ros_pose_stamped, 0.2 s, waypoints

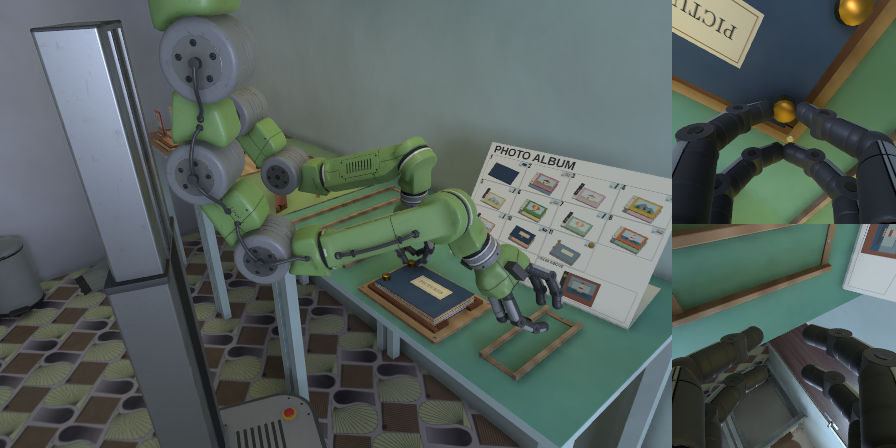R 556 -400 110, 63 -26 -73, 77 33 54, 30, tips 18 -23 147, 18 22 146, -18 22 146, -18 -23 146. L 476 -66 50, 6 6 -100, -76 65 0, 14, tips 18 15 146, 18 -15 146, -18 -6 143, -18 6 143. Base. Camera 68 -895 611, 23 86 -46, 96 -28 -5
right_pose: {position: {x: 0.5557, y: -0.3995, z: 0.1096}, orientation: {x: 0.570, y: 0.736, z: 0.095, w: 0.353}}
right_gripper: {position: 0.0297}
right_thumb: {thumb_x: 0.0180, thumb_y: -0.0234, thumb_z: 0.1467}
right_index: {index_x: 0.0184, index_y: 0.0224, index_z: 0.1464}
right_middle: {middle_x: -0.0184, middle_y: 0.0222, middle_z: 0.1460}
right_ring: {ring_x: -0.0184, ring_y: -0.0226, ring_z: 0.1463}
left_pose: {position: {x: 0.4755, y: -0.0660, z: 0.0499}, orientation: {x: -0.415, y: 0.909, z: 0.017, w: 0.040}}
left_gripper: {position: 0.0144}
left_thumb: {thumb_x: 0.0181, thumb_y: 0.0152, thumb_z: 0.1462}
left_index: {index_x: 0.0184, index_y: -0.0152, index_z: 0.1462}
left_middle: {middle_x: -0.0184, middle_y: -0.0060, middle_z: 0.1432}
left_ring: {ring_x: -0.0184, ring_y: 0.0058, ring_z: 0.1432}
base: {forward: 0.0000, left: 0.0000, turn_left: 0.000}

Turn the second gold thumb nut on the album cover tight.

right_pose: {position: {x: 0.5557, y: -0.3995, z: 0.1097}, orientation: {x: 0.570, y: 0.736, z: 0.095, w: 0.354}}
right_gripper: {position: 0.0301}
right_thumb: {thumb_x: 0.0180, thumb_y: -0.0235, thumb_z: 0.1467}
right_index: {index_x: 0.0184, index_y: 0.0226, index_z: 0.1464}
right_middle: {middle_x: -0.0184, middle_y: 0.0220, middle_z: 0.1457}
right_ring: {ring_x: -0.0184, ring_y: -0.0226, ring_z: 0.1461}
left_pose: {position: {x: 0.4802, y: -0.0726, z: 0.0501}, orientation: {x: -0.179, y: 0.983, z: 0.008, w: 0.043}}
left_gripper: {position: 0.0000}
left_thumb: {thumb_x: 0.0181, thumb_y: 0.0044, thumb_z: 0.1417}
left_index: {index_x: 0.0184, index_y: 0.0008, index_z: 0.1395}
left_middle: {middle_x: -0.0184, middle_y: 0.0008, middle_z: 0.1398}
left_ring: {ring_x: -0.0184, ring_y: -0.0010, ring_z: 0.1398}
base: {forward: 0.0001, left: 0.0001, turn_left: 0.000}
